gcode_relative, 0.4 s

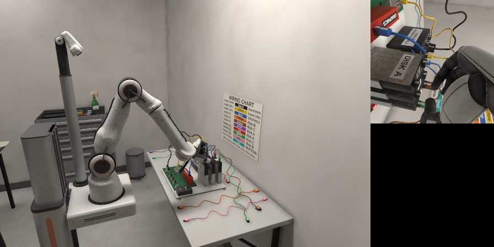R 665 115 197, 85 4 -53, 1 100 9, 8, tips 24 46 155, 25 88 157, 9 61 105, -14 57 94, -30 55 85. Base. Camera 89 -1040 814, 33 90 -29, 94 -35 -1

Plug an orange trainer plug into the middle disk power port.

G91 G1 X-17.0 Y-17.0 Z8.3 A-8.9 B-0.5 C-5.9 S19.5
M100 (thumb) -0.1 -8.1 0.0
M100 (index) -0.9 7.9 0.3
